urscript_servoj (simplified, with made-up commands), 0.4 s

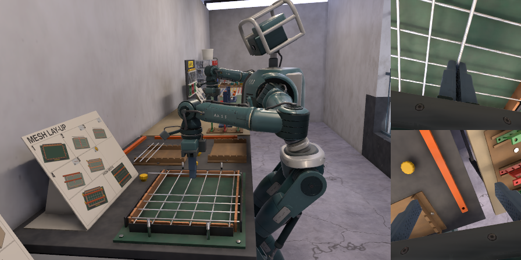R joints 109 82 -93 126 -78 102 -123, 329 -339 160, -1 -1 -100, -19 -98 1, 110. L joints 123 100 -119 118 87 -95 19, 315 460 78, 1 0 -100, 0 -100 0, 3. Torso joints 316. Base. Camera 146 1391 436, 16 -96 -22, -99 -15 -5
right: servoj([1.9038, 1.4286, -1.6178, 2.2013, -1.3632, 1.7777, -2.1553])
right: rq_move(0)
left: servoj([2.1413, 1.7437, -2.0718, 2.0524, 1.5136, -1.6621, 0.3251])
left: rq_move(248)
set_torso([0.316])
set_base([0.000, 0.000, 0.0000])

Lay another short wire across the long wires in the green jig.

left: servoj([2.0648, 1.7291, -2.1366, 2.0344, 1.4720, -1.5353, 0.3241])
left: rq_move(255)
